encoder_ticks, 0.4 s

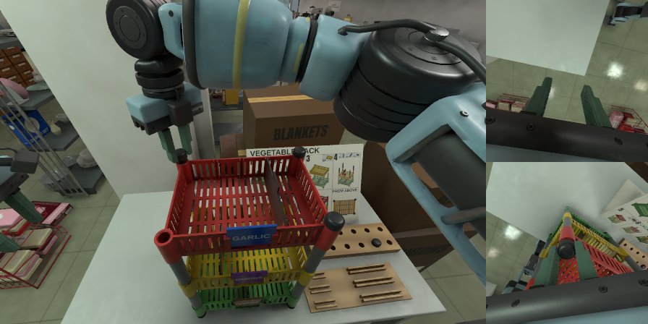R joints 129 -4 -91 65 110 -96 26, 481 76 425, 0 1 -100, 68 -73 -1, 25. L joints 145 70 -115 120 -75 93 136, 384 347 354, -1 0 -100, -100 4 1, 45. Torso joints 471. Base. Head -7 40. Camera 155 -11 660, 76 -10 -64, -13 -99 0
3515,2005,1011,2782,3304,952,2348,25,3694,2842,734,3417,1200,3101,3594,45,471,0,0,2048,1965,2502

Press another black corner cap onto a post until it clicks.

3506,2008,1007,2792,3297,960,2353,0,3694,2842,734,3417,1200,3101,3594,45,470,0,0,2048,1965,2503
